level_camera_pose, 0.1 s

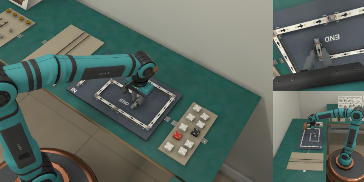R 81 1145 875, 0 100 0, -82 0 57, 23. Camera 1179, 5 78 63, 100 -7 0
R520786469500600500418500557023

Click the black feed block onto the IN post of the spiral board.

R526782466500600500418500557039
